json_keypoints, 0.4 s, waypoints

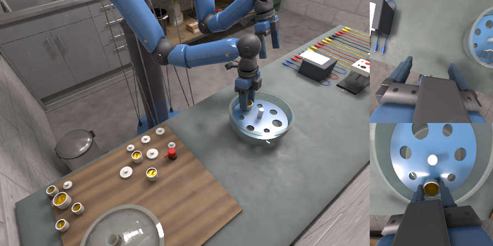R 575 -26 91, 17 1 -99, 7 -100 0, 41. L 508 209 184, 39 0 -92, 0 -100 0, 94. Base. Camera 850 -601 663, -49 44 -75, 71 70 -5
{"right": {"points": [555.3, -26.7, 208.9, 573.2, 4.8, 90.5, 577.2, -55.9, 90.5]}, "left": {"points": [461.7, 209.3, 294.3, 508.4, 152.4, 183.8, 508.5, 266.4, 183.8]}, "base": [0.0, 0.0, 0.000]}

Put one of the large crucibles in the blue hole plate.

{"right": {"points": [555.3, -26.9, 209.0, 572.7, 12.1, 90.6, 577.7, -63.5, 90.7]}, "left": {"points": [461.6, 209.2, 294.3, 508.3, 152.2, 183.8, 508.4, 266.2, 183.9]}, "base": [-0.2, -0.6, -0.001]}
